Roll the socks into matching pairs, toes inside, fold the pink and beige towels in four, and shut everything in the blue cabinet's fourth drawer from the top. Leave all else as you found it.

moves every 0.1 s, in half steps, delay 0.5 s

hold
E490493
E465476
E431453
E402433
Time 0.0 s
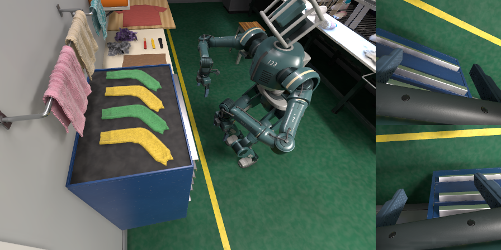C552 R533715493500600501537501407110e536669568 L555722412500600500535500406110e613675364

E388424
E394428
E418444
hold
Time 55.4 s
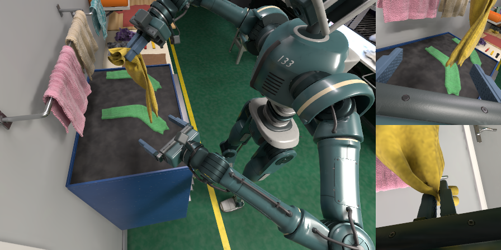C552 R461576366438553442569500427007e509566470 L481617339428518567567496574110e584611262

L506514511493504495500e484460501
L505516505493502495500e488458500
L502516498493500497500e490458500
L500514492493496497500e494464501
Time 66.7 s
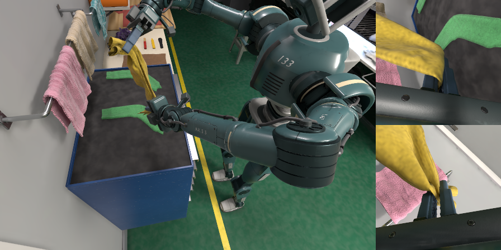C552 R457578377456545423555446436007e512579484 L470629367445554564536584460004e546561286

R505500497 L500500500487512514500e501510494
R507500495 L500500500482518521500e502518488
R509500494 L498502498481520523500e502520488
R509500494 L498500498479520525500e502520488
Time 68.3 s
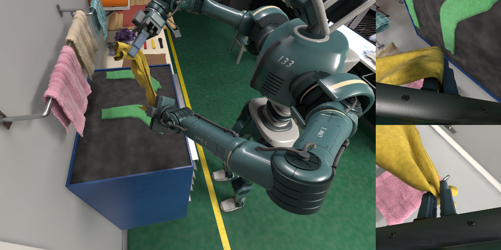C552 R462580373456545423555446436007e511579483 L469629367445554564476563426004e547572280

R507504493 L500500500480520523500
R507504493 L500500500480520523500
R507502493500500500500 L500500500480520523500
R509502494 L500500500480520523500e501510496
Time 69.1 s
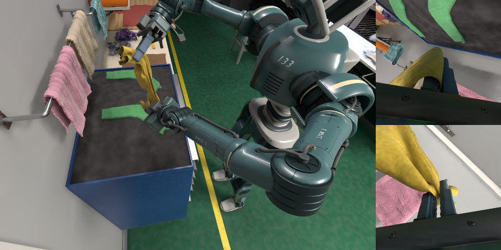C552 R466581370455545423555446436007e511579482 L469629367445554564438525425004e548573280

R509502494 L500500500481520525500
R509502494 L500500500481520523500
R509500494 L500500500480518523500
R507500495 L500502500483514517500e498504502
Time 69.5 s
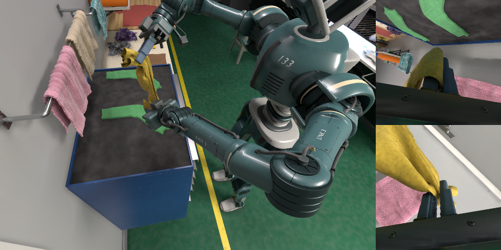C552 R467582369455545423555446436007e510579482 L470629367445554563426502433004e547574280

hold
hold
hold
hold
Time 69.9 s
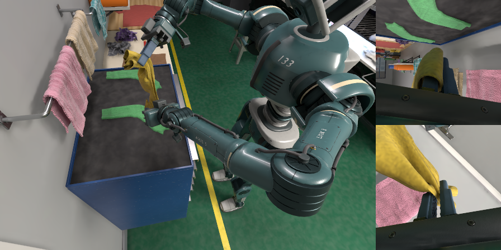C552 R469582368455545423555446436007e510578481 L470629367445553564418479447004e548573280

hold
R500502500 L500500500492510511500
R502506498 L500498500484518521500
R502508498 L500498500479520525500e503508494
R502508498 L500500500477520524500
R502510498 L500502498479520525500
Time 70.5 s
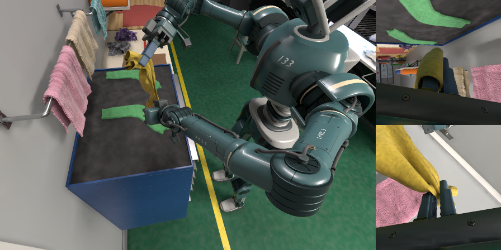C552 R470582367455545423555446436007e510578481 L470629367445554563417472452004e547573280

R503510496 L500502500479520525500
R505508497 L500500500479520525500
R504508499 L500500500479520525500
R502508498 L500500500479520525500
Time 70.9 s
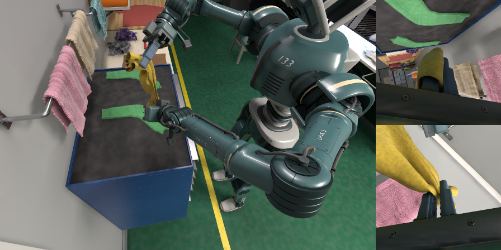C552 R470583367455545423555446436007e510579480 L470629367445553564417457464004e548574279

R500508498 L500500500479520525500
R502508498 L498500500479520525500e501512496
R502506498 L500500500478520522500
R502506498 L500500498477518524500
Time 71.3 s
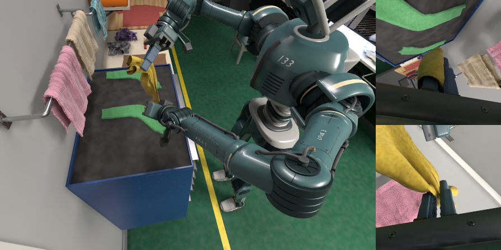C552 R471586366455545423555446436007e510580480 L470629367445553564424436487004e548574279

R502506498 L500500500479520525500
R502506498 L500500502479520523500
R502506498 L498500500480520523500
R502506498 L500500500479520525500
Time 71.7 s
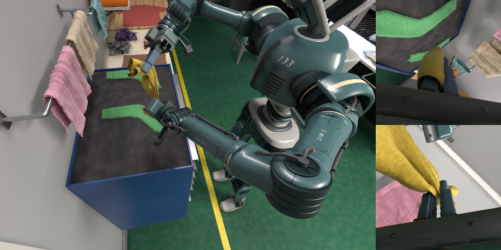C552 R471587366455545423555446436007e510581480 L470629367445553564437423509004e548574279

R502504500 L500500500479520525500e501514496
R502504500 L500500500479520525500
R500506500 L500502498479520525500
R500506498 L500500500480520523500
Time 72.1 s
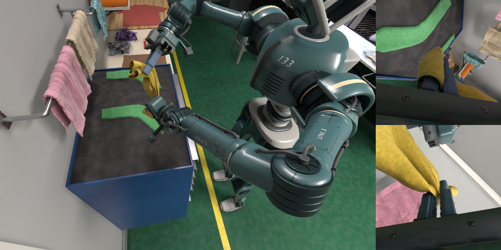C552 R472589365455545423555446436007e509581480 L470629367445554564454417531004e548573280

R502504498 L500500500480518523500
R502502500 L500500500487510514500
L500500500497504506500
R500500500
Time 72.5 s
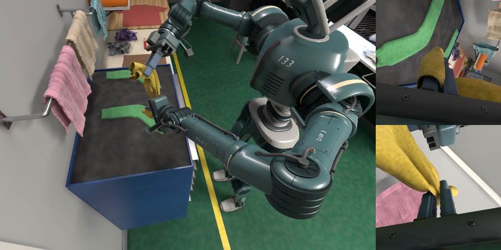C552 R472590365455545423555446436007e509582480 L470629367444553564476416549004e548575279

hold
hold
hold
R498502502500498500500 L500502500490508508500
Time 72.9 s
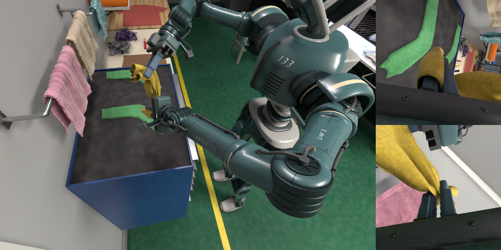C552 R472591365455545423555446436007e509582480 L470629367444554563492421560004e548574279

R497506504502496498500 L500502500480516519500
R497510504 L500502502477520524500
R497508504503498496500 L500500502479522525500e501510496
R497508504503498496500 L500500500480522523500
R497508504503498496500 L500500498479520525500
